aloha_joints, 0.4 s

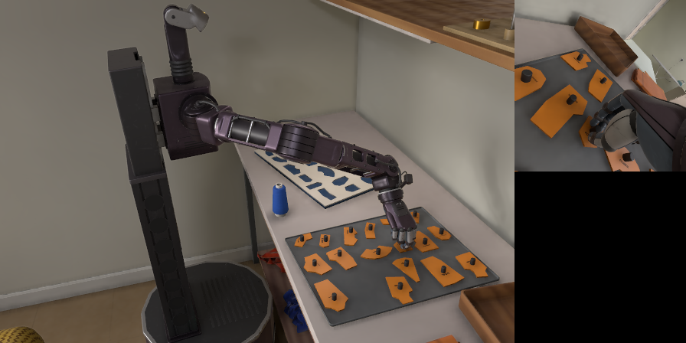R joints 97 59 -130 71 66 -70 113, 496 -517 21, 0 0 -100, 2 -100 0, 7, tips 12 28 104, 20 47 106, 6 47 106, -9 34 55, -18 33 50. Torso joints 568. Base. Camera -91 -1298 782, 22 84 -49, 95 -30 -8
[1.698, 1.029, -2.263, 1.233, 1.159, -1.213, 1.966, 0.08, 0.012, 0.028, 0.104, 0.020, 0.047, 0.106, 0.006, 0.047, 0.106, -0.009, 0.034, 0.055, -0.018, 0.033, 0.050, 0.568, 0.000, 0.000, 0.000]

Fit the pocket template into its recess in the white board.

[1.699, 1.030, -2.263, 1.236, 1.158, -1.215, 1.968, 0.00, 0.013, 0.038, 0.102, 0.019, 0.041, 0.104, 0.005, 0.042, 0.104, -0.009, 0.034, 0.053, -0.017, 0.034, 0.048, 0.568, 0.000, 0.000, 0.000]
